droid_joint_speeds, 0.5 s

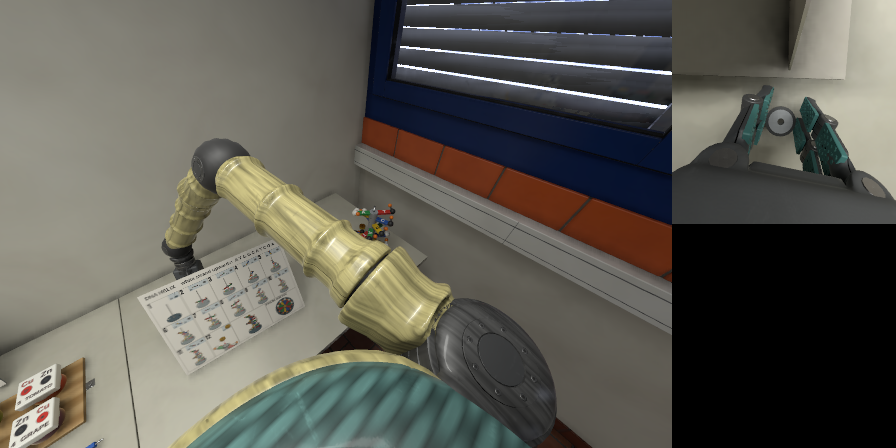R joints 102 -5 21 67 -11 -52 43, 794 37 38, -31 13 -94, 40 92 0, 38. Torso joints 786. Base. Head -42 43. Camera 113 -56 839, 54 -49 -68, -67 -74 0

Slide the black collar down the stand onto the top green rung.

[0.29, 0.15, 0.03, 0.24, -0.08, -0.13, -0.18, 1.00, 0.000, 0.000, 0.000, 0.000, 0.00, 0.00]
